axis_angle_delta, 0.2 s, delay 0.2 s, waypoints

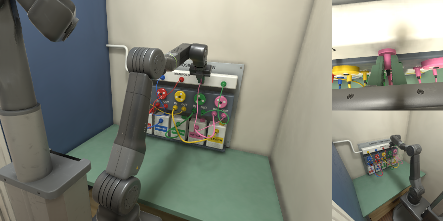R 737 -133 459, 68 0 -73, -1 -100 -1, 11. Base. Camera -346 -300 663, 89 31 -35, 34 -94 4

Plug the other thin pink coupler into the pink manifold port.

position: -0.3 0.1 -0.2; rotation: 0.39 0.72 0.58 0.3; gripper: 3.0
